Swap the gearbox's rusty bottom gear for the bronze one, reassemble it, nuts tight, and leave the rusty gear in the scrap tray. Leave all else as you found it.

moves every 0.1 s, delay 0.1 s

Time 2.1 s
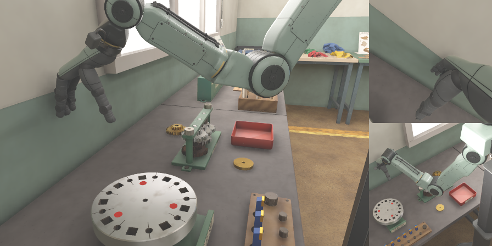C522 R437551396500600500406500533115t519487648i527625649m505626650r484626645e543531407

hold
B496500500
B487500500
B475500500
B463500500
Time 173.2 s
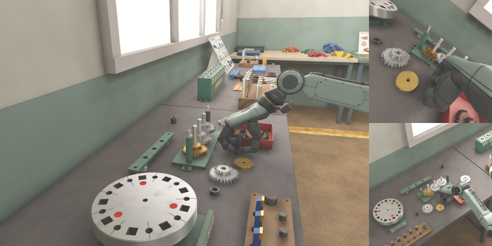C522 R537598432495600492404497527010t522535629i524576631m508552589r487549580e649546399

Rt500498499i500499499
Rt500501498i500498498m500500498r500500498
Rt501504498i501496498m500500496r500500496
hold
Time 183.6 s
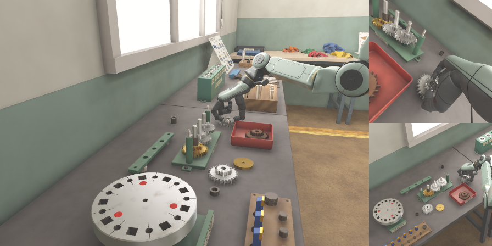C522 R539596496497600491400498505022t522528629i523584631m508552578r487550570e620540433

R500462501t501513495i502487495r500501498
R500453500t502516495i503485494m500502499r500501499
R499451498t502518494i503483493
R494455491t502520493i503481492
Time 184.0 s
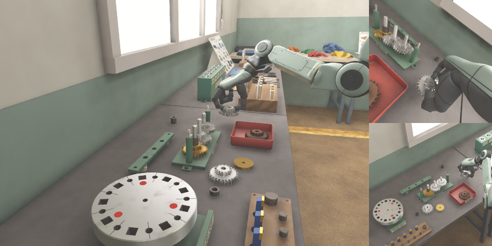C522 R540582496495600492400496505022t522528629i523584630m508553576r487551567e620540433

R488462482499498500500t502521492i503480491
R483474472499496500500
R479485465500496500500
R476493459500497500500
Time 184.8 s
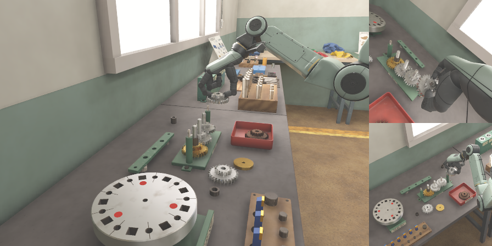C522 R523564470497600492400496497023t522528629i522584631m508554576r487551567e614540426

R474496456500496501500
R475498458500496501500
R478501462499497501500
R485508476499498501500
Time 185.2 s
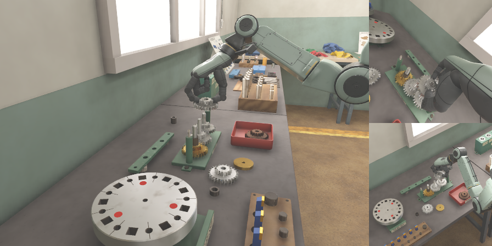C522 R512563450497600491400497491023t522528629i522584631m508554576r487551567e611540421

R494515489
R499510498500499500500
R501502500
hold
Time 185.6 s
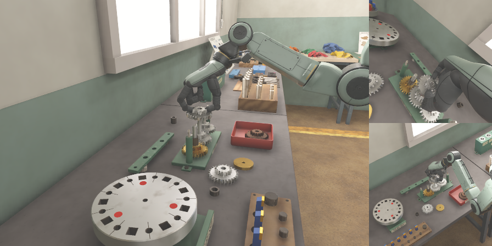C522 R507568443498600491401497489023t522528629i522584631m508554576r487551567e610541419

hold
hold
R501502501497501499500
R501505501495501498500
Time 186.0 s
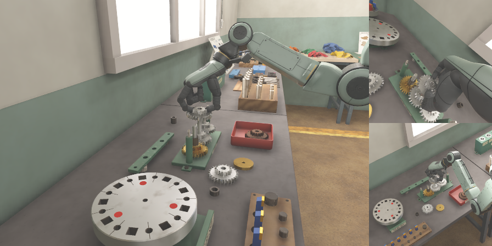C522 R507568443497600491401496489023t522528629i522584631m508554576r487551567e610541419

R501506501
R501506500499501500500
R501509499
R501512500
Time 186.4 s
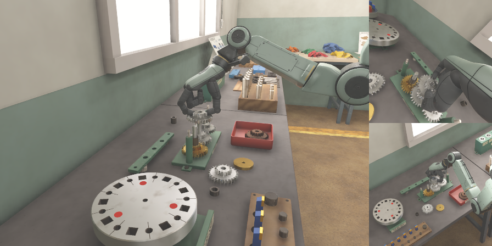C522 R508571444499599486400497490023t522528629i522584630m508554576r487551567e610540419

R500514500
R500513500
R500512500
R501510500
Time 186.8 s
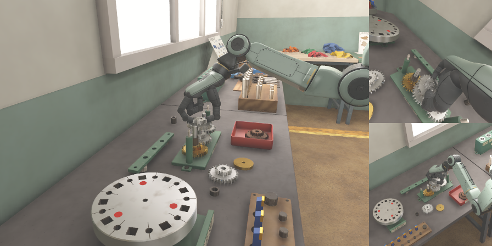C522 R508578443499599486400498491023t522528629i522584631m508554576r487551567e611541418

R501509500
R501508500
R500505500
hold
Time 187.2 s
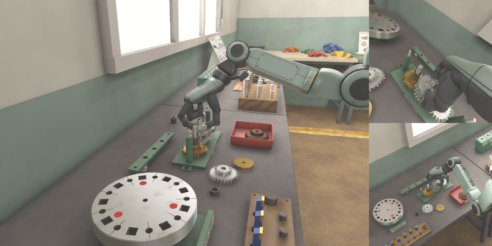C522 R508582443499599486400497491023t522528629i522584631m508554576r487551567e612541418

hold
hold
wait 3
R501497500
hold
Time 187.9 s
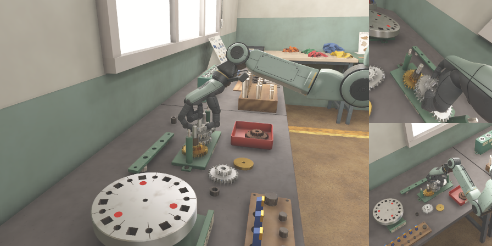C522 R508583443499599486400497491023t522528629i522584631m508554576r487551567e612541418

hold
hold
R500500500t502511496i502489496
R500501500t500499500i500499500
Ri500501500
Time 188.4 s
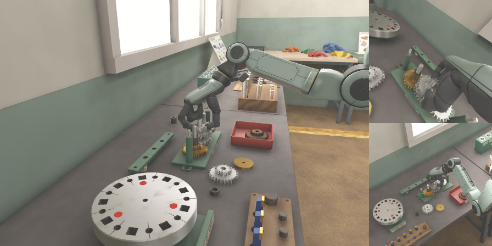C522 R508583443499599486400498491023t522528629i522584631m508554576r487551567e612541418

hold
R501500500t500499500i500501500
hold
R500496500t499495500i499504499
R500490500
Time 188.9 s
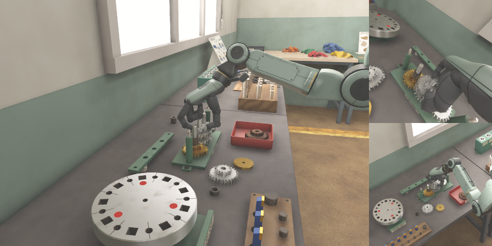C522 R508583443499599486400497491026t522526630i522587631m508554576r487551567e612541418

R500479500501501500500t500497499i500504499m500500501r500499501
R500469501t500500499i500501500m500499506r500498506
R498464506501502500500m500498509r500497508
R494465514501503500500t500501500i500499500m500498509r500498509
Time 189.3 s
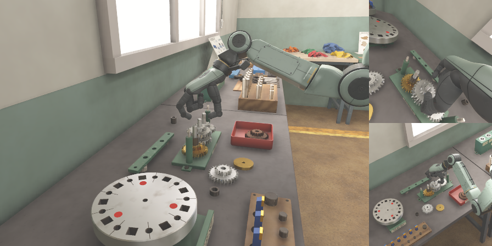C522 R508572444498599488400497492031t521522629i522591630m508553580r487550571e611541418

R489480526501505500500m500500507r500499506
R484497536501507500500m500500505r500500504
R482509541501507500500
R482513543501507500500
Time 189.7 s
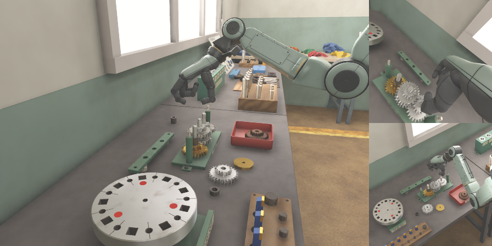C522 R502566457497599489400497500030t521523629i522590630m508552589r487548579e605538424

R482515544502508500500
R481515544502508501500
R481516544502508501500
R482516545501508500500
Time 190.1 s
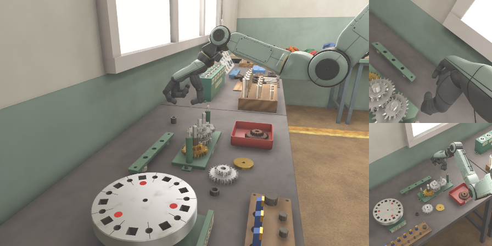C522 R494572476496599490401497512030t521523629i522590630m508552589r487548579e597532433

R482516544501508500500
R483517540501507501500
R487522532501506501500
R490526524502506501500
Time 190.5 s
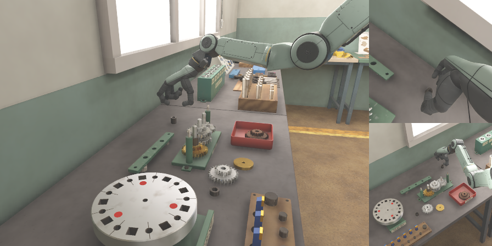C522 R487580495496599491403498522030t521523629i522590630m508552589r487548579e588522444

R494527514502504501500
R498524506
R500516502
hold
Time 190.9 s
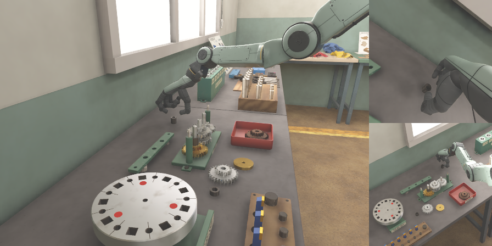C522 R484591500495600492404498527030t521523629i522590630m508552589r487548579e583515449

hold
hold
hold
hold
hold
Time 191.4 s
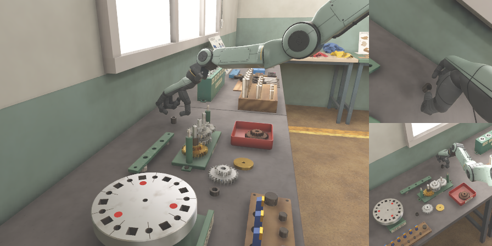C522 R484591500495600492404497527030t521523629i522590630m508552589r487548579e583515449

hold
R499501500
hold
hold
hold
